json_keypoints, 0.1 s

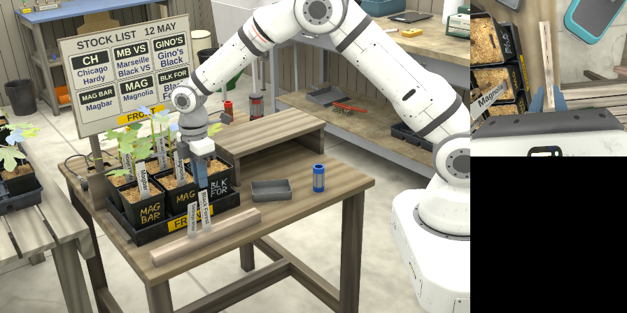R 619 -180 183, -2 2 -100, -57 82 3, 18. Base. Camera 445 947 822, 7 -89 -45, -100 -4 -7
{"arm": {"points": [622.0, -182.6, 303.4, 630.5, -195.5, 182.8, 608.5, -164.1, 184.0]}, "base": [0.0, 0.0, 0.000]}

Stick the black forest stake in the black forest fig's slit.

{"arm": {"points": [621.6, -181.4, 277.1, 629.9, -194.3, 156.5, 608.0, -162.9, 157.7]}, "base": [-0.1, 0.0, 0.000]}
